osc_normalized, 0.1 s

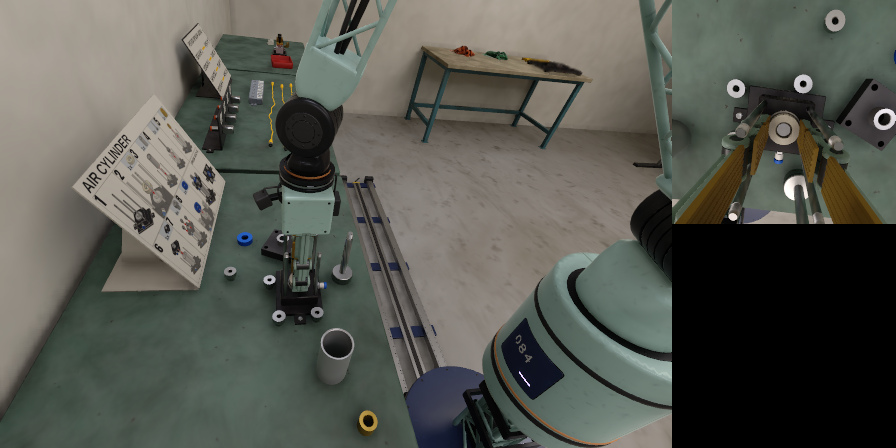R 609 -192 908, 0 0 -100, 0 -100 0, 40. Camera 660 254 1433, -19 -74 -64, -98 14 12

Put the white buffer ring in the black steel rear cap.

[0.000, 0.000, 0.000, 0.000, 0.000, 0.000, 0.41]
